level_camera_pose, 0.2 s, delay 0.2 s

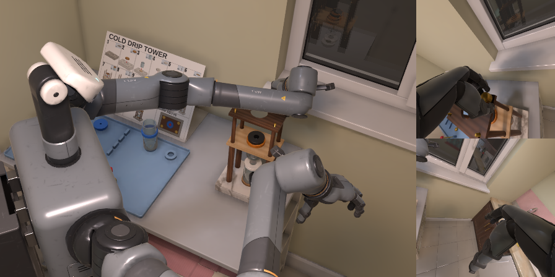R 285 978 733, 0 100 0, 92 0 40, 96, tips 17 -13 122, 29 106 123, 6 107 125, -18 107 121. L 270 1157 1247, 0 100 0, 27 0 -96, 28, tips 17 -24 124, 26 -69 125, 6 -69 124, -13 -40 66. Base. Camera 2315, 2 72 69, 100 -3 0
R571744433500600500592500540096t500500500i500500500m500500500r500500500 L567789562500600500527500404028t500500500i500500500m500500500r500500500 B500500500

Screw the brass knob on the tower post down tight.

L567789562499600500533501406029
